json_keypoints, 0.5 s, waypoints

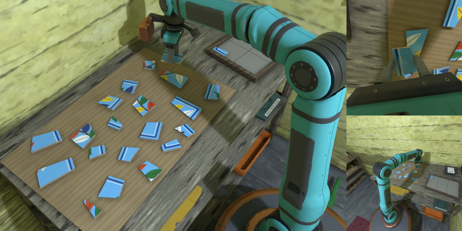R 735 -105 93, 0 1 -100, -48 88 1, 52. Camera 51 563 856, 47 -46 -76, -70 -72 0
{"arm": {"points": [734.8, -106.1, 212.6, 752.4, -136.8, 92.4, 717.8, -73.7, 92.8]}}

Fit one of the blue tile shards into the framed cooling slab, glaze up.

{"arm": {"points": [703.9, -272.5, 204.0, 735.2, -285.2, 84.1, 673.0, -260.3, 83.9]}}
